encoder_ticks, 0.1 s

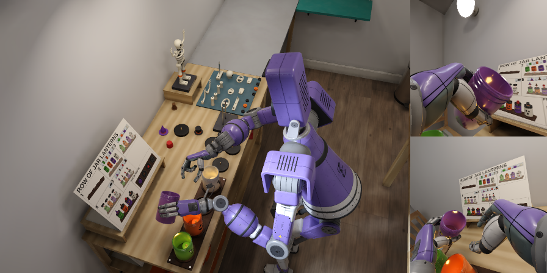R joints 71 15 -63 113 18 -58 98, 475 180 245, 3 81 -58, 100 2 8, 25, tips 15 19 124, 16 74 126, 6 44 74, -10 41 66. L joints 15 22 -2 124 131 46 -89, 518 332 214, 86 14 -50, -32 -61 -73, 75, tips 16 1 125, 21 -89 125, 4 -90 125, -13 -89 121. Torso joints 437. Base. Camera 54 939 1552, 26 -59 -77, -94 -34 -6
2857,2223,1331,3337,2251,1389,3162,25,15,19,124,16,74,126,6,44,74,-10,41,66,2218,2303,2030,3462,3538,2573,1040,75,16,1,125,21,-89,125,4,-90,125,-13,-89,121,437,0,0,2048

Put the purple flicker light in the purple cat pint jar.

2958,2378,1302,3387,2464,1431,2979,25,16,19,124,16,74,126,6,44,74,-10,41,66,2327,2171,1930,3473,3518,2749,978,61,16,-18,126,21,-80,126,4,-86,125,-12,-85,121,437,0,0,2048
